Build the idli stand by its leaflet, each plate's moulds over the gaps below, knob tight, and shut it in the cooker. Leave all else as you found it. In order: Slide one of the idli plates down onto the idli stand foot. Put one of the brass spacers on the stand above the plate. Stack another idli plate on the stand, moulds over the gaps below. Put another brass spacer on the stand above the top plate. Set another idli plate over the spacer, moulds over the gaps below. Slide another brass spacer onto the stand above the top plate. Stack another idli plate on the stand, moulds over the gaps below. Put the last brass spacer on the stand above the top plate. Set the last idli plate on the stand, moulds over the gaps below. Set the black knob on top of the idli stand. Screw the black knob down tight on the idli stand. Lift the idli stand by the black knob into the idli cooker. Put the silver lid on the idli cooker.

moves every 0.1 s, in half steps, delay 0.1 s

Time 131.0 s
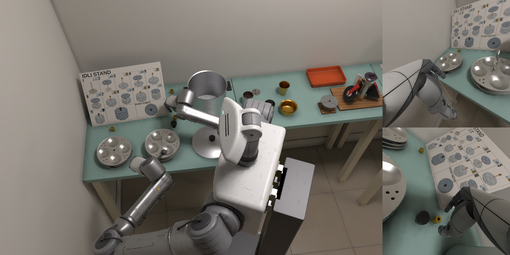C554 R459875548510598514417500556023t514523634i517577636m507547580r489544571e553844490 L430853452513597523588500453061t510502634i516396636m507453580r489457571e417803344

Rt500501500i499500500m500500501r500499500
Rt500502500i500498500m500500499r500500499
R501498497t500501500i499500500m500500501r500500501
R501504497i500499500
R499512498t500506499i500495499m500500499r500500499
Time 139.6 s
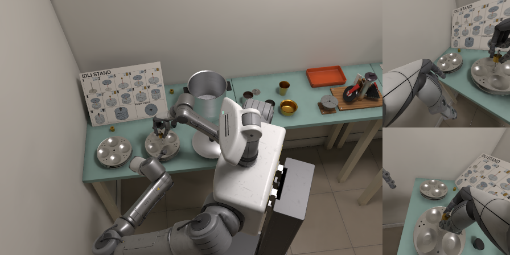C554 R445857500485592464409501541007t516534634i516567636m507547574r489544566e545850474 L430853452513597523588500453061t510502634i516396636m507453580r489457571e417803344

R504548503482500509500t501503499i501496499
R504552498491500504500
R503546496i501497499
R501530497t500501500i499499500
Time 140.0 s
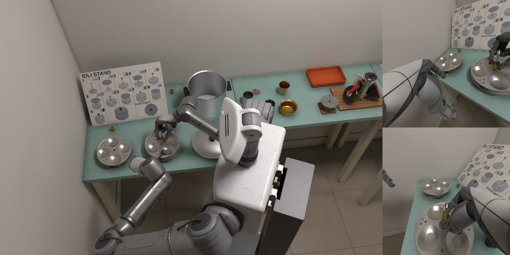C554 R445867500480586454408500540007t516534634i517567636m506547575r489544566e550851470 L430853452512597523588500453061t510502634i516396636m507453580r489457571e417803344

R502516499t500500501i499500500
Rt500499500i500501500
Ri500499500 L499498498
R504492503i500500499 L488502503498494501500
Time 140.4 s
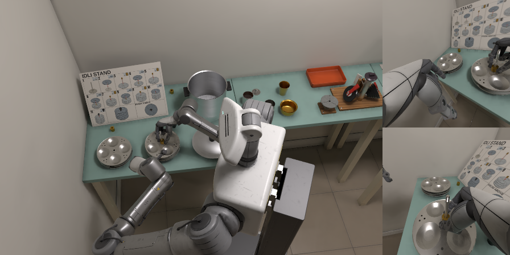C554 R445870500480587454409500540009t516533635i517568636m506547575r489544566e550851470 L430853452513597523588500453061t510502634i516396636m507453580r489457571e417803344

R507488510t500498500i500502500 L472508511498486501500
R509482522t499495500i499507499m500500501r500500501 L449516523496476502500
R507480532t500498500i499503500m500500502r500500502 L428524531496468502500e509504545
R490478538504496500500t499496500i499504500m500500502r500499503 L414528538495464503500e510502557
